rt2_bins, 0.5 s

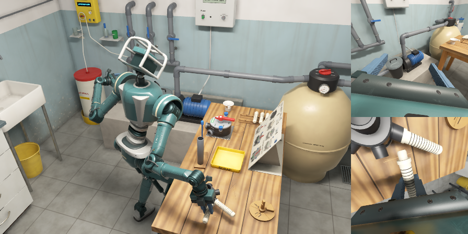R -122 -701 873, 14 -26 -96, 48 -83 29, 24. L 213 536 1024, 97 -11 -20, -16 -94 -28, 110. Base. Camera -828 -1362 2058, 52 65 -55, 76 -65 -4

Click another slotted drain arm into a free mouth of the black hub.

0 105 151 102 128 127 128 255 128 128 128 128 128 128 0 128 128 128
